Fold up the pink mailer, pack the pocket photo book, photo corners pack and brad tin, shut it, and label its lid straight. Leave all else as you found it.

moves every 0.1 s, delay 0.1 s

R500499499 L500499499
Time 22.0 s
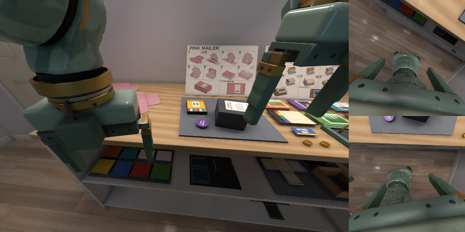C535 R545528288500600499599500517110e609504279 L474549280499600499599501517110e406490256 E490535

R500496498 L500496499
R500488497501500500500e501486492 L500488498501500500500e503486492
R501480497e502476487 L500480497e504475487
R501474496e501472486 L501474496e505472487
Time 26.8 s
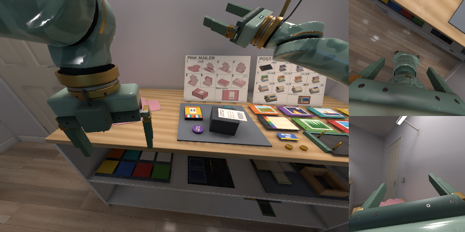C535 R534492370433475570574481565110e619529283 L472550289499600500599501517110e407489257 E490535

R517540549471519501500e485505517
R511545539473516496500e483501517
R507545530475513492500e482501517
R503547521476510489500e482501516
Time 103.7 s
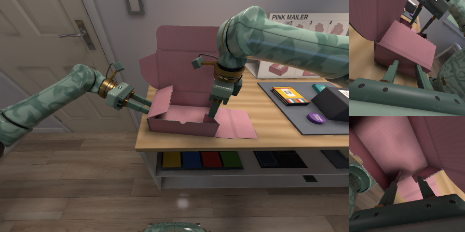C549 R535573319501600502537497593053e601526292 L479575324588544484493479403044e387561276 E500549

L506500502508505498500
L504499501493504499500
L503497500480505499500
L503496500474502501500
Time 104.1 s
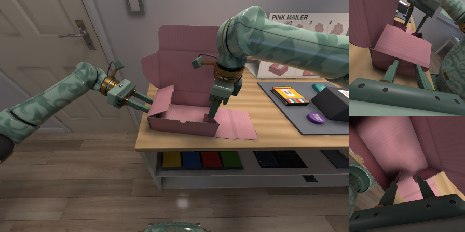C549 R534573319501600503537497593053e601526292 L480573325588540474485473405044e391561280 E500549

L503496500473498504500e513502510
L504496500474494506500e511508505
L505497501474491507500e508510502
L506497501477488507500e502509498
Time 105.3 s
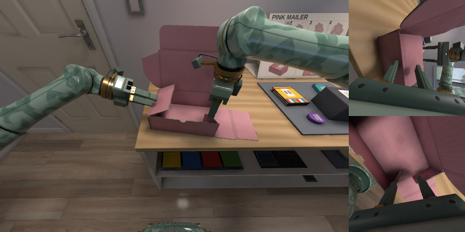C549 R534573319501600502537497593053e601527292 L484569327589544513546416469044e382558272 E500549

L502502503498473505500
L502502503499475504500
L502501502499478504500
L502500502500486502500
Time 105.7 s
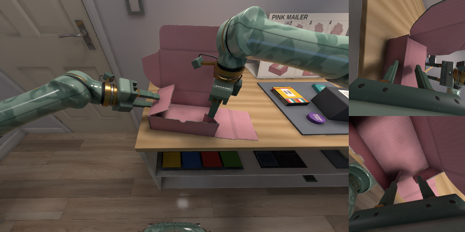C549 R534573319501600502538497593053e601527292 L484570328574551543560420491044e379552271 E500549

L503500501
hold
hold
L505502501501503514500
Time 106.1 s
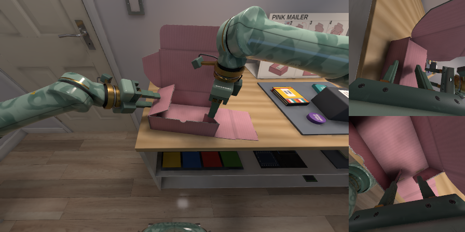C549 R534573319501600502537497593053e601526292 L484569328572551547560421493045e380552271 E500549

L508504502503505528500
L509505503504504534500
L507507503505502536500
L505510504505501533500
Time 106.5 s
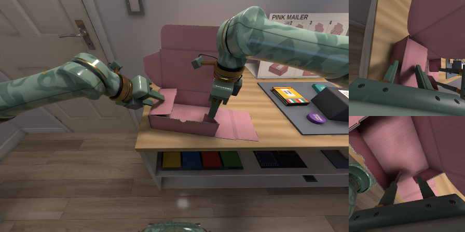C549 R534573319501600503537497593053e601526292 L486571329544576548589457485044e392540286 E500549

L502513505504500529500
R501509502499501501500 L499516506503500527500
R501508502495501502500 L498515508503500524500
L497513506502499515500
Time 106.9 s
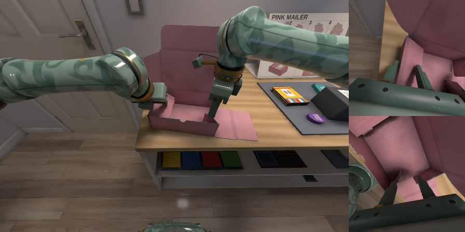C549 R534573319499600497538503592053e600527292 L486576331513584553599495483044e407530295 E500549

R500506502501500500500 L497511503501499505500
L494516503502500501500
L492521503503500500500
L494516502
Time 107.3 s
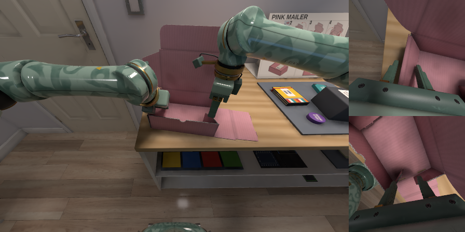C549 R534573319498600496538504592053e600527292 L484582332509583556599500484044e407533295 E500549

L498507501501500500500
hold
hold
L499501501500500500497
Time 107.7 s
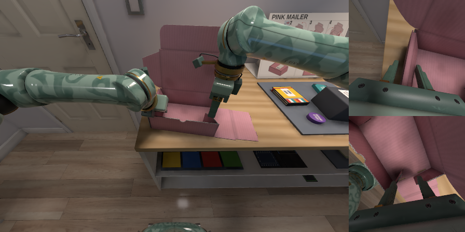C549 R534573319498600496538504592053e600527292 L484583332509582557599500484044e407535295 E500549

hold
L499501501500500500497
hold
L500500501500500501497
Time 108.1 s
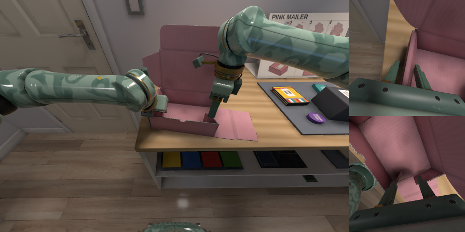C549 R534573319498600496538504592053e600527292 L484584332510582557599500484039e406535295 E500549

hold
L500500501500500500497
hold
R500506501 L499501501500500500497
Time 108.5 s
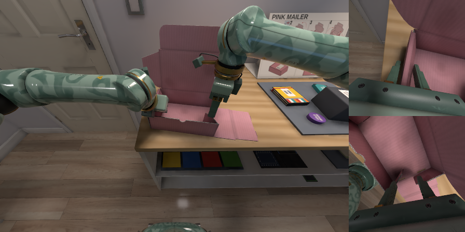C549 R534573319498600496538504592053e600527292 L484584332509582557599500484033e407535295 E500549

hold
L499501501500500500497
hold
L498501501500499501497
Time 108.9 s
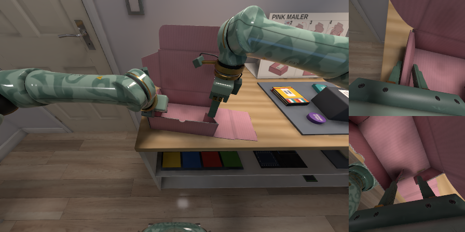C549 R534573319498600496538504592053e600527292 L484584332510582556599499483028e406535295 E500549

hold
L498501501500500501497
hold
hold
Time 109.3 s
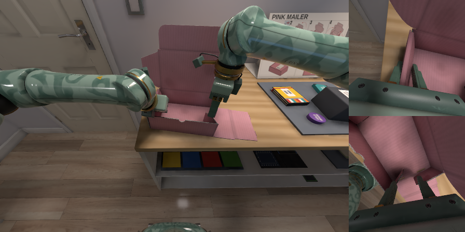C549 R534573319498600497538504592053e600527292 L484584332510582556599499483025e406535295 E500549

L498501501500499501500
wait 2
L498505502
L497508502
L497511502
L497513502
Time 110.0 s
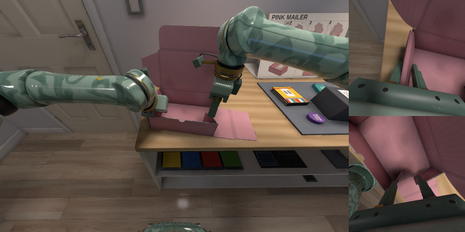C549 R534573320498600497538504592053e600527292 L484584332511581557599498483025e406536295 E500549

L497514502
L497514502
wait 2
L497514502
L497516502
hold
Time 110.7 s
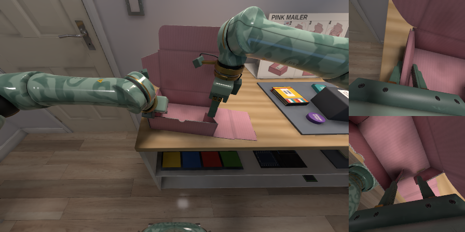C549 R534573320498600497538503592052e600528292 L484585332511581557599498484026e406537295 E500549

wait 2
L497508503
L497501504499501502500
L497500505
hold
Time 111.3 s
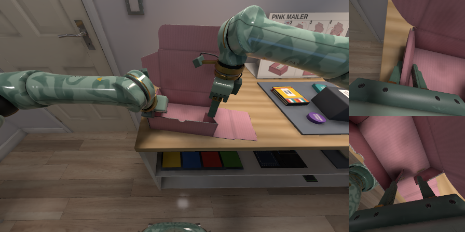C549 R534573319498600497539504592053e600527292 L484584332511582556598498483026e406536294 E500549

hold
L498500502
L500500500500500500500
hold
hold
